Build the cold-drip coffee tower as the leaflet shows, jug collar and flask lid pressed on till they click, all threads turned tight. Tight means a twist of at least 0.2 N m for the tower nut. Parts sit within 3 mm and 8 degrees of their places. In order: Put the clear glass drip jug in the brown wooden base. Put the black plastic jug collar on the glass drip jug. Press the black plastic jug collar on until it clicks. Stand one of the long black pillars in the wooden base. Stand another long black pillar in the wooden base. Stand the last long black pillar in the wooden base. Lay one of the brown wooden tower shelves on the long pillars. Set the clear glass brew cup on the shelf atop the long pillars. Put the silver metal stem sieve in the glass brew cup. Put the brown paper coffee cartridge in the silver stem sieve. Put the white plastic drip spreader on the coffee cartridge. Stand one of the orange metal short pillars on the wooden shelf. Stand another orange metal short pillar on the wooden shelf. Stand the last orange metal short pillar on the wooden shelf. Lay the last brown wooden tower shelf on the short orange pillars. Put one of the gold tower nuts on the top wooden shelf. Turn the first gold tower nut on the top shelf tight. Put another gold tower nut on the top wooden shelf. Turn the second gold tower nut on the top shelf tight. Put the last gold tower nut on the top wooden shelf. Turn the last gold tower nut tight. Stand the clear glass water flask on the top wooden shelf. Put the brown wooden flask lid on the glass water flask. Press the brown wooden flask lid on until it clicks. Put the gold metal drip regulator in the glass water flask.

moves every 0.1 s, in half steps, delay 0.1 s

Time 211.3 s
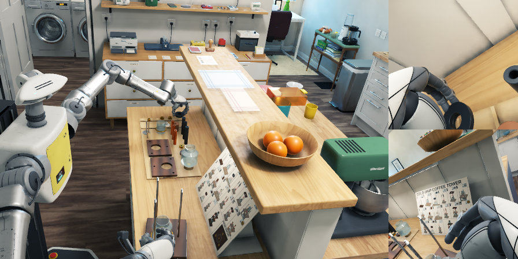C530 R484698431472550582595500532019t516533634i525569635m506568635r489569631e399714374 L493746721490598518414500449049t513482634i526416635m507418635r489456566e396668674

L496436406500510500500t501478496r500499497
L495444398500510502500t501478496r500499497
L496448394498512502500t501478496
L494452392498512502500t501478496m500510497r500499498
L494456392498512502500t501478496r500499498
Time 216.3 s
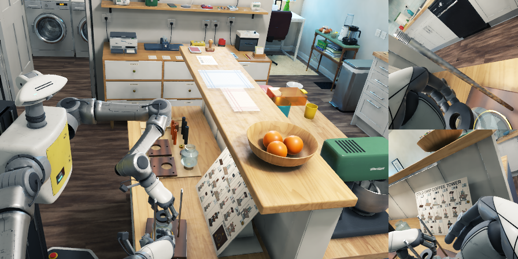C530 R484698431472550582595500532019t516533634i525569635m506568635r489569631e399714374 L488736491511598518416500555049t513482634i526416636m507418636r489454560e473676585

Lt498478496
Lt498478496
Lt498478496
L497496504t498478496
Lt498478496
L497498504t498478496
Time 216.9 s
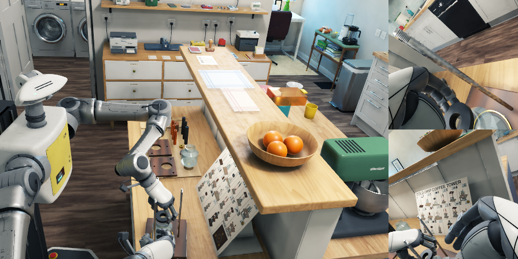C530 R484698431472550582595500532019t516533634i525569635m506568635r489569631e399714374 L487736491511598518416500555049t513482634i526416636m507418636r489454560e473676585

Lt498478496
Lt498478496
Lt498478496
L497500504498500500500t498478496i498511498m501510497
L497504508494500501500t498478496
L497510508494500501500t498478496m500510497
L497512506t498478496
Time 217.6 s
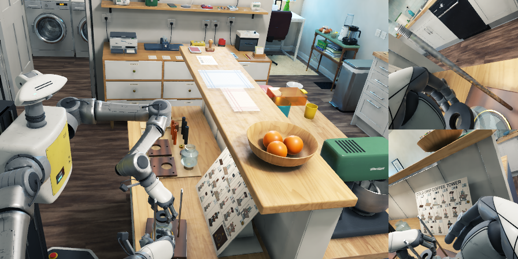C530 R484698431472550582595500532019t516533634i525569635m506568635r489569631e399714374 L487737492511598515416501555049t513483634i526417635m508418635r489454560e473677587

L498512502t498478496
L498512502t498478496
L498510502t498478496
Lt497478496
Lt497478496
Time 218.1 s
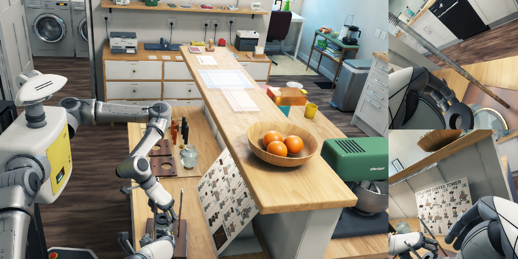C530 R484698431472550582595500532019t516533634i525569635m506568635r489569631e399714374 L487740492511598515416501555049t513483634i526417635m507418635r489454560e473680587

Lt497478496
Lt497478496
Lt498489498i499505499m500505499
L497496504t500499500i500501500m500501500
Lt500501500i500499500m500499500
L498496502
Lt500501500i500499500m500499500
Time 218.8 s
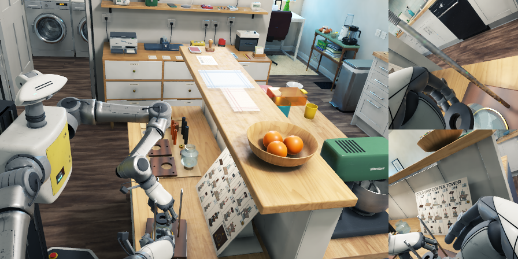C530 R484698431472550582595500532019t516533634i525569635m506568635r489569631e399714374 L487740492511598515416501555053t513485634i526415635m507416636r489454560e473680588

L498496502i500499500m500499500
L498492502t499504500i500495500m500495500
L498484502m500494500r500502505
L497480504498498498500t500502500r500503507
L497480504499492496500i500499500m500498500r500503507
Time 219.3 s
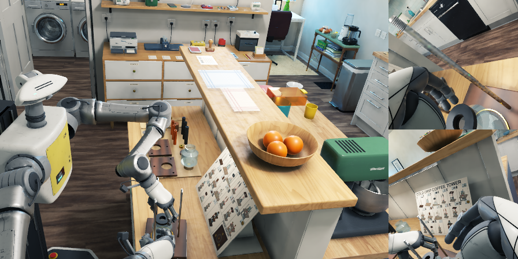C530 R484698431472550582595500532019t516533634i525569635m506568635r489569631e399714374 L487738492511598515416501555061t512488634i526410635m507411636r489455563e473679587

L500484502499492494500r500501506
hold
Lr500500503
hold
hold
L498496502500494498500t501496500i500504500m500504500
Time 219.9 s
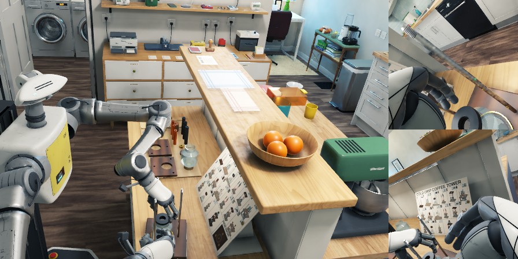C530 R484698431472550582595500532019t516533634i525569635m506568635r489569631e399714374 L488736492513598515414504551062t512488634i526410635m507410635r489457571e473678587

L498496502501490496500t501493500i500507500m500507500
Lt502490500i500510500m500510500
L498500502500498498500t502489500i500511500m500511500
Li500505500m500505500
L497500504t500498500i500505500m500505500
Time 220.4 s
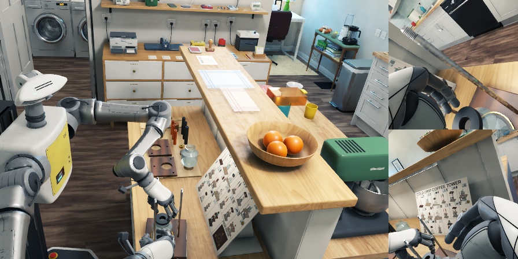C530 R484698431472550582595500532019t516533634i525569635m506568635r489569631e399714374 L488735492515598516412506547042t514478634i526420635m507420636r489457571e473678585

L498502502t500498500
L498502502t500497499i499503499m500503499
L498502502t501483496i499509498m499509497r500499498
L498502502t500500501i500501500m499500500r500499500
L498504502t500495499i500503500m500503499r500500499e502498500
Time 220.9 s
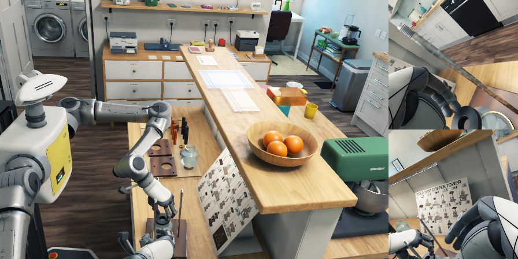C530 R484698431472550582595500532019t516533634i525569635m506568635r489569631e399714374 L488736492515598516412506547027t515470633i525427635m507427634r489457571e473679585

L497508504t499508502i500496501m500495501r500500501
L497514504
L497520504t499506501i500497500m500497501
L497526504t499507502i501496501
L499530504t499508502
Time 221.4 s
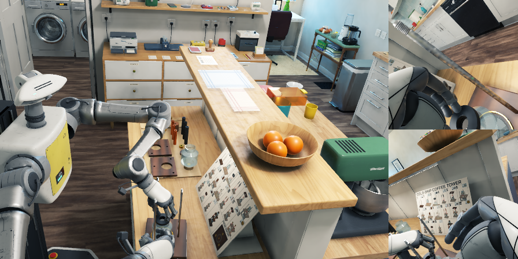C530 R484698431472550582595500532019t516533634i525569635m506568635r489569631e399714374 L487737492515598515412506547026t516469633i525428634m506425635r489456571e473679585

L500530502t498509502i501496501
Lt498510502i501495501
L499520504t498511502
L497510504t498511503i501494502
L497498504t498512503i501493502
